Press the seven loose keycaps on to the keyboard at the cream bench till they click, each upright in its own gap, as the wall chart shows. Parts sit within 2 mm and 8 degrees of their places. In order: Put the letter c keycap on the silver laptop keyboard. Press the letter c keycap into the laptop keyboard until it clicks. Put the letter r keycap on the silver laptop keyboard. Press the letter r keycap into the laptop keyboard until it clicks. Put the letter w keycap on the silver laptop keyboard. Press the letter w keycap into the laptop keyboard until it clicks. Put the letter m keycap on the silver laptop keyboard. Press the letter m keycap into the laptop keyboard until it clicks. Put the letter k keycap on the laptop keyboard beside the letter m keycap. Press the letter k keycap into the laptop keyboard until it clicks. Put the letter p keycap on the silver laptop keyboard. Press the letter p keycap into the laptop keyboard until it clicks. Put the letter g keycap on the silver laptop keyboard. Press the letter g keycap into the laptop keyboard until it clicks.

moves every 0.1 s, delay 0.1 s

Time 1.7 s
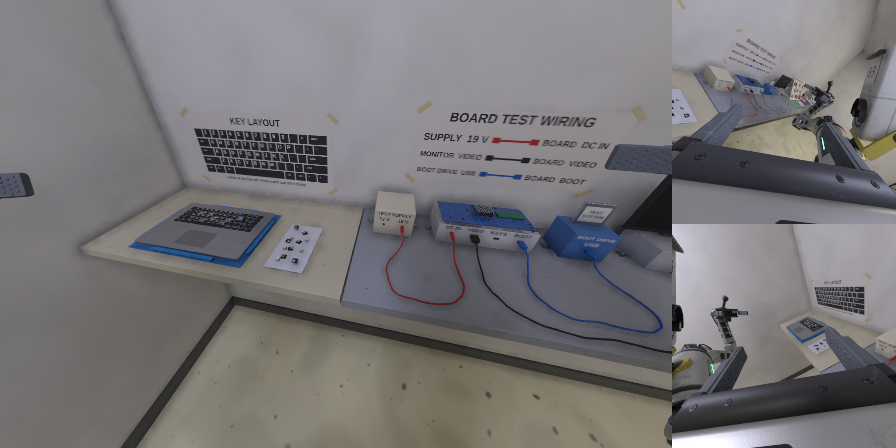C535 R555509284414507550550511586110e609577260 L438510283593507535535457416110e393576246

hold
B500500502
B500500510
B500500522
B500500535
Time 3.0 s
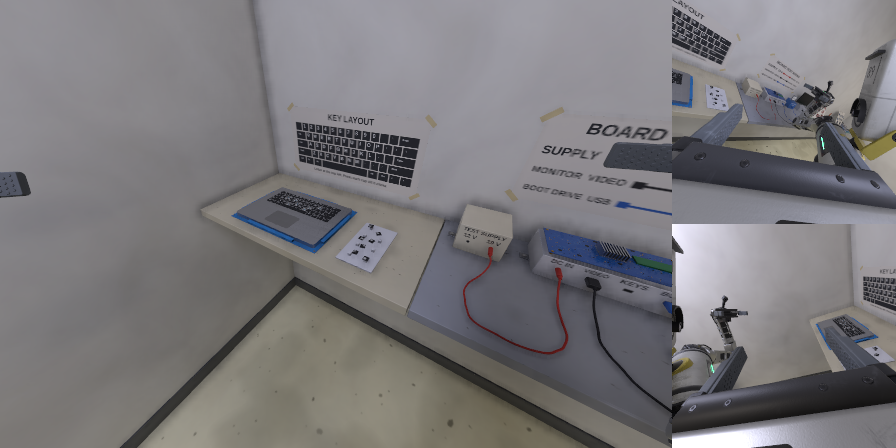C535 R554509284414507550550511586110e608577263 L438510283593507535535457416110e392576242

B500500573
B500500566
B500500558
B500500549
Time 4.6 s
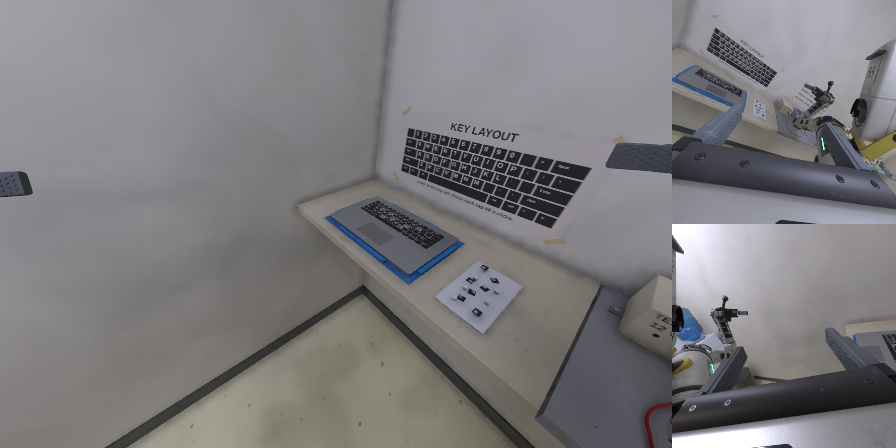C535 R555509284414507550550511586110e608577264 L438510283593507535535457416110e393576249

B565500500
B562500500
B556500500
B547500500
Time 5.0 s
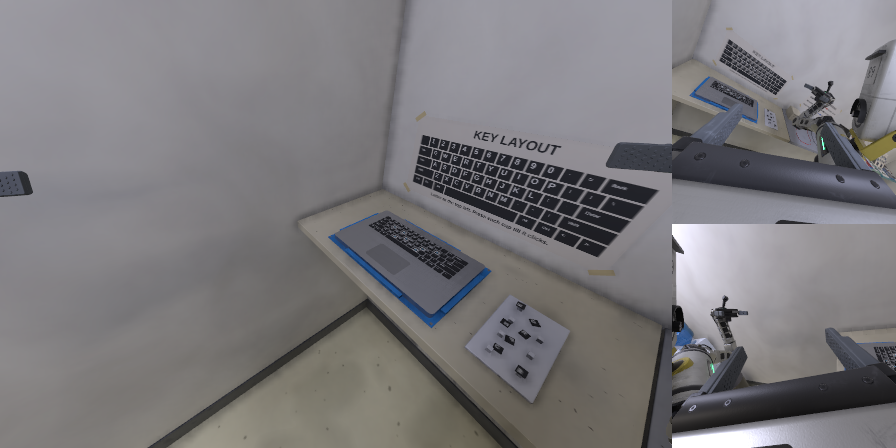C535 R555509284414507550550511586110e609577263 L438510283593507535535457416110e393576248

B537500500
B526500500
B514500500
B504500498
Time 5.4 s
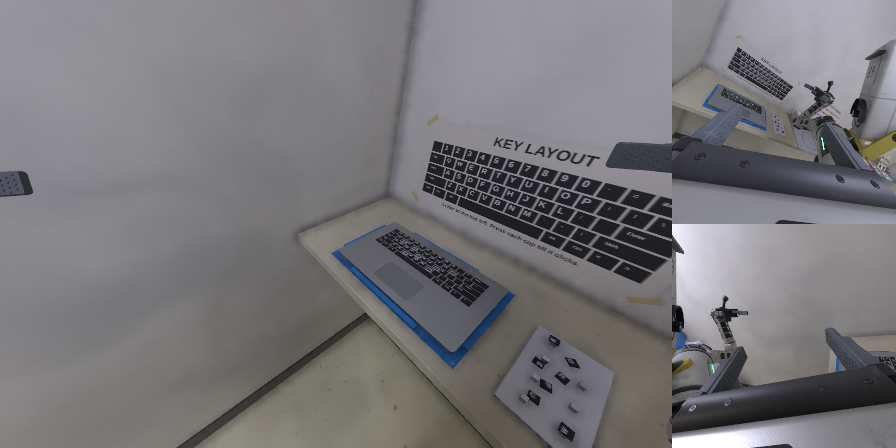C535 R555509284414507550550511586110e609577260 L438510283593507535535457416110e393576246

B500500492
B499500483
B500500473
L501500501 B501500464
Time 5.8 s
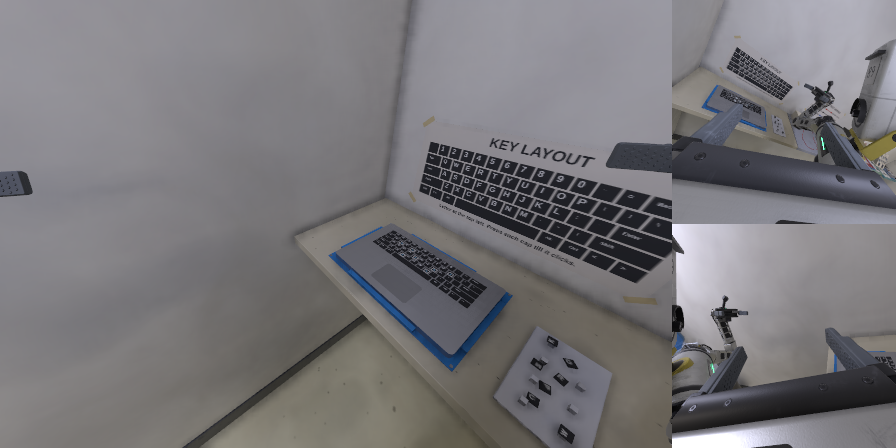C535 R555509284414507550550511586110e610577259 L438510283593507535535457416110e394576247

B501500455
R501500500 B500500448
B500500441
B500500434
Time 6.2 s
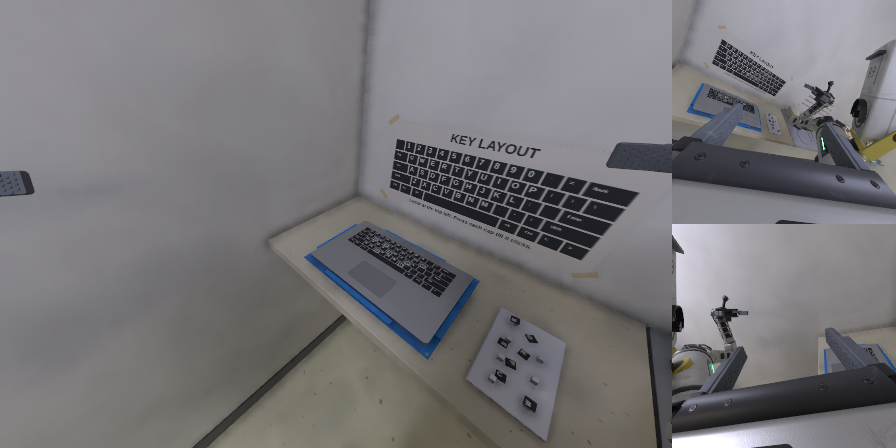C535 R555509283414507550550511586110e610577258 L438510283593507535535457416110e394576248

B500500428
B500500424
B500500421
B500500419
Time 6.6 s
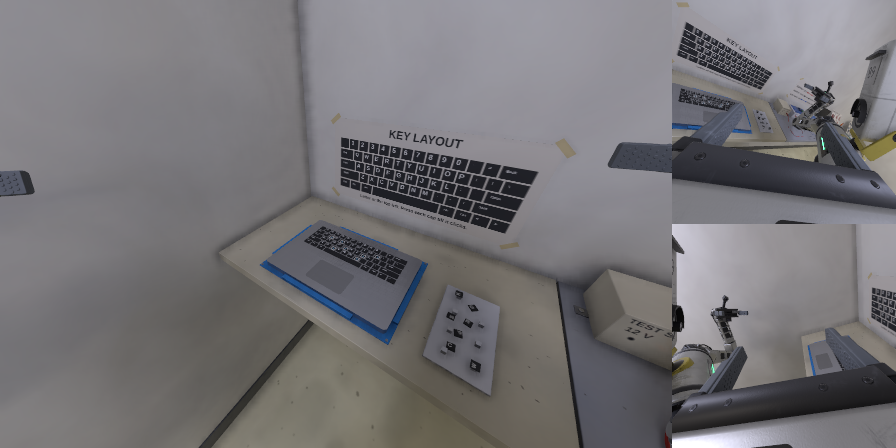C535 R555509283414507550550511586110e610577257 L438510283593507535535457416110e394576249

B500500417
L501500500 B500500417
B500500417
L500500500 B500500419
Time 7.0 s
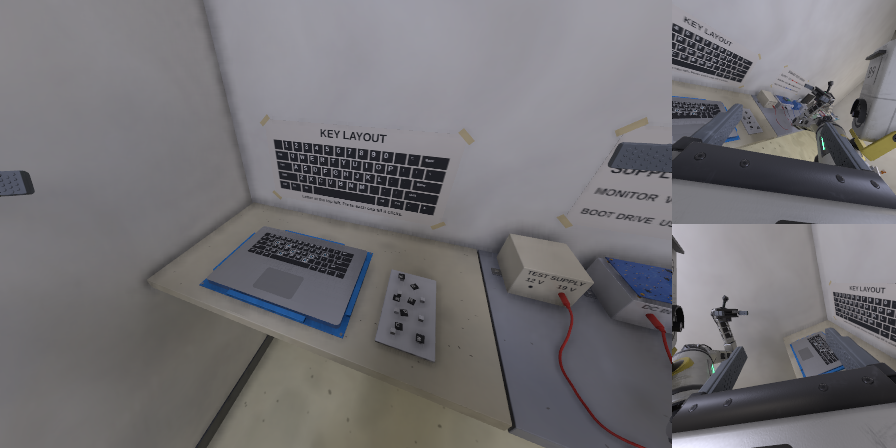C535 R555509283414507550550511586110e610577257 L439510283593507535535457416110e394576249

B500500422
B500500427
B500500432
B500500438
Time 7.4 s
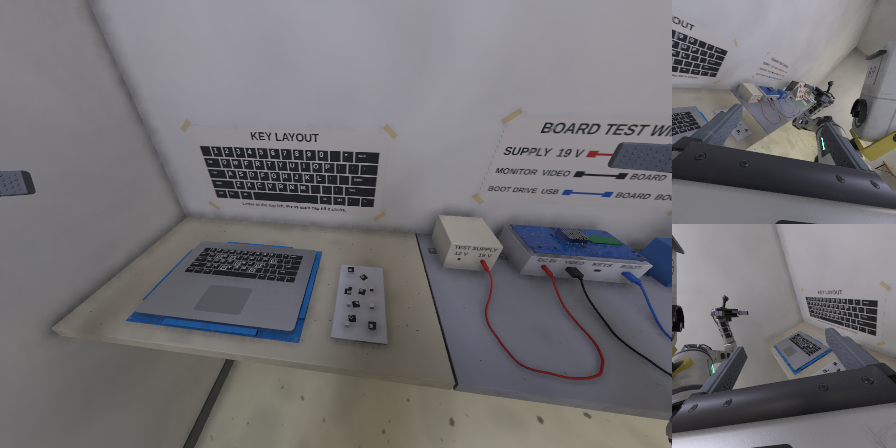C535 R555509283414507550550511586110e610577258 L439510283593507535535457416110e394576249

B500500444
B500500452
B500500460
B500500469
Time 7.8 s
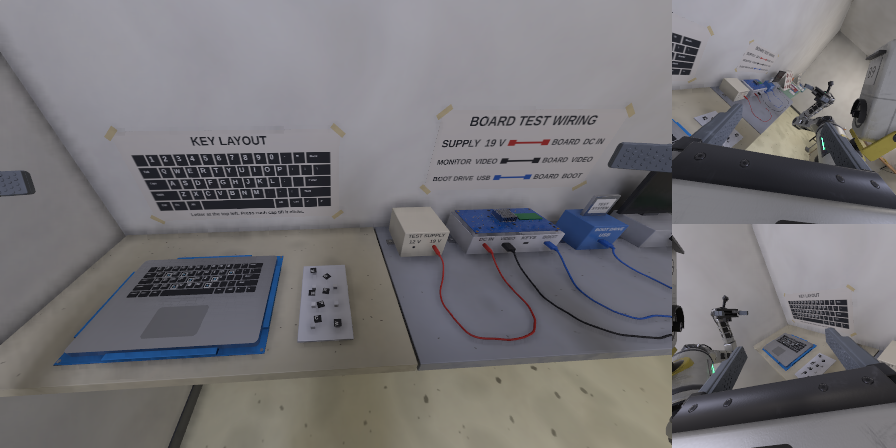C535 R555509283414507550550511586110e609577259 L439510283593507535535457416110e394576247

L499500499 B500500478
R499500500 B500500487
hold
hold
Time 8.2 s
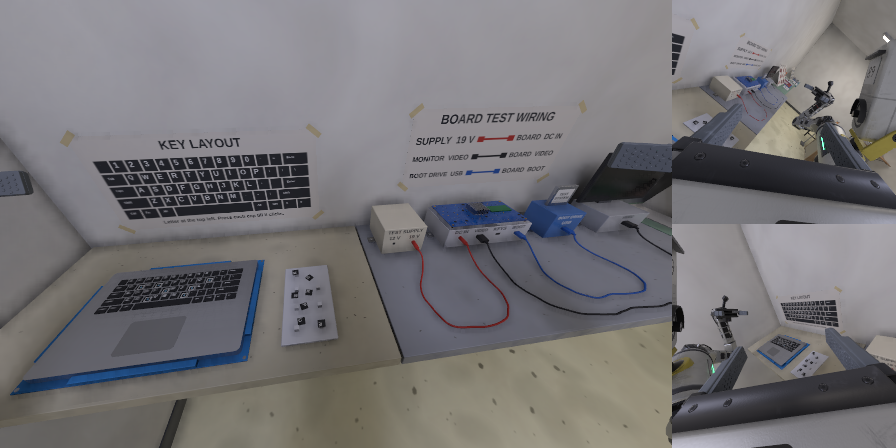C535 R555509283414507550550511586110e609577260 L438510283593507535535457416110e393576246

hold
hold
L500504509499498501500
L500509519499495503500
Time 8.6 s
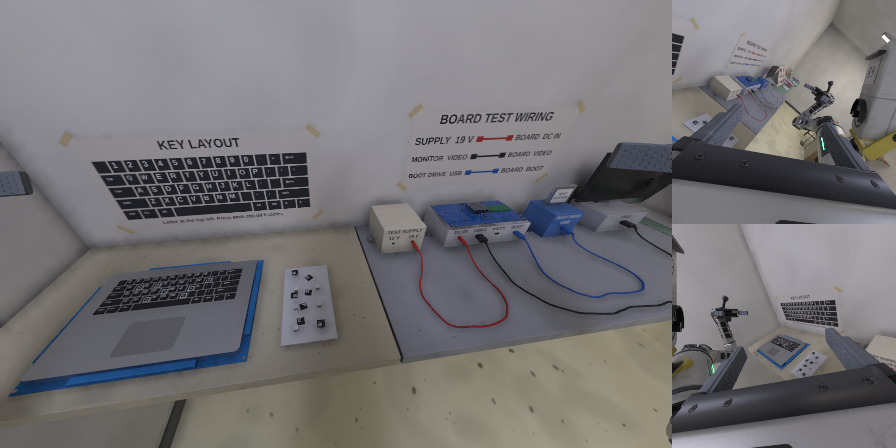C535 R555509283414507550550511586110e609577260 L438510284593508536536457417110e393576246

L500514530498492505500
L501518539497490506500
L504523546497489507500
L506525550497488507500e503501505
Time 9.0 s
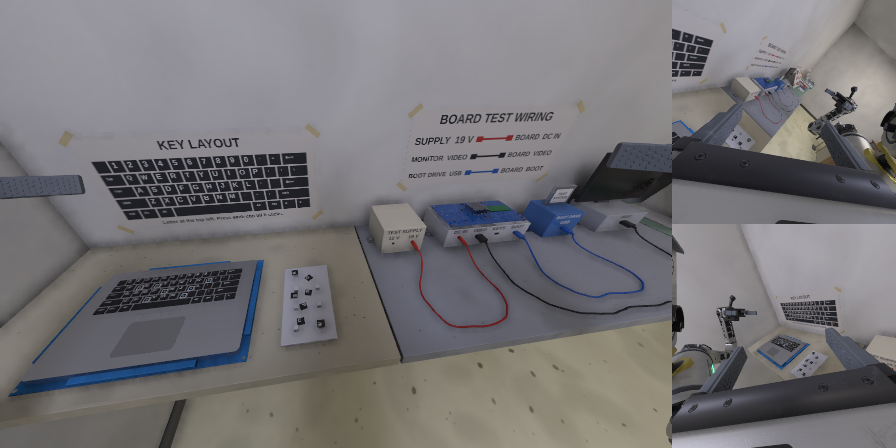C535 R555509283414507550550511586110e609577260 L439518300586517547550458424110e393575246

L509527550497488507500e505502508
L513529548497488507500e506502509
L517530546497488507500e507503509
L520530543498488507500e510504511
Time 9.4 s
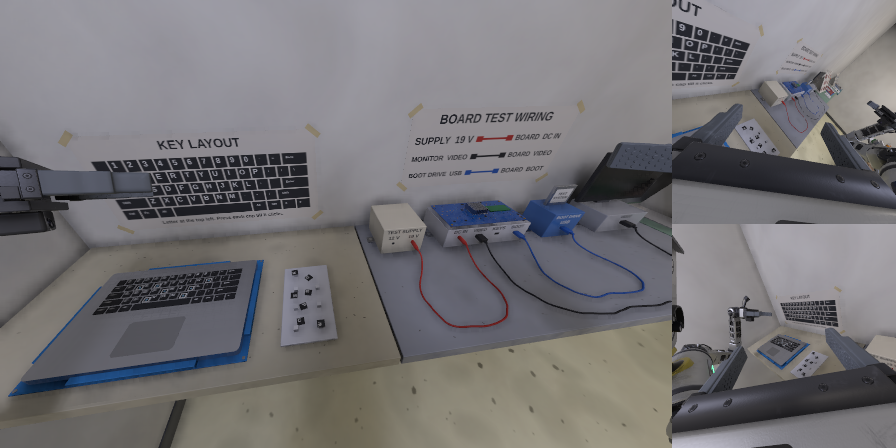C535 R555509283414507550550511586110e609577260 L445530320575528560566461436110e395576250

L524531540498489506500
L528533536498489506500
L531533532497489506500
L534533527497490506500
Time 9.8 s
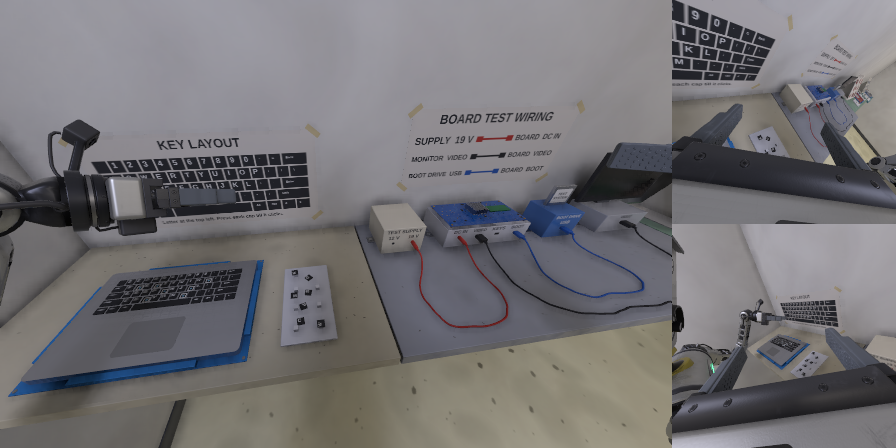C535 R555509283414507550550511586110e609577260 L456544336562536570578466448110e401578255

L537534521498490506500
L539535516498489506500e531516511
L540536509497489506500e535518508
L539535503497490506500
